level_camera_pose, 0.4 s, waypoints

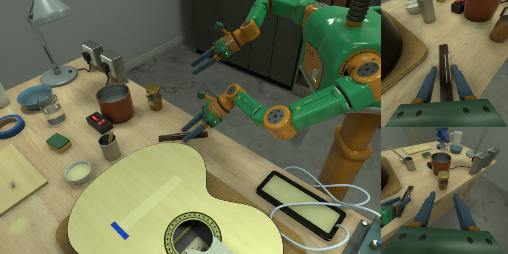R -17 539 896, -84 54 -7, -7 1 100, 46. L -58 686 702, -75 66 -6, -8 0 100, 40. Camera 700, -4 68 73, 100 6 0
R496635474416554493493501600046 L486671426425566494492500600040

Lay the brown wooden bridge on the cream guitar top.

L485671426425566494492500600000
